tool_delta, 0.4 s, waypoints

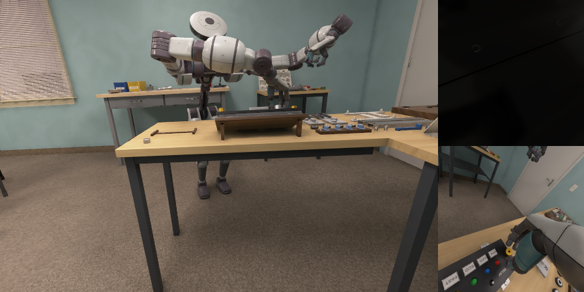R 288 145 1000, 4 100 2, 87 -4 50, 26, tips 21 34 153, 34 81 155, 9 81 154. L 599 -50 1308, 0 100 1, 100 0 -2, 4, tips 25 -41 134, 26 -75 135, 9 -54 93. Base. Camera 969, -2 31 95, 100 5 0

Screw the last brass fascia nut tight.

R499501497500504422498t501501500i500500500m500500500 L500500500500500501500t500500500i501500500m500499500 B500500500
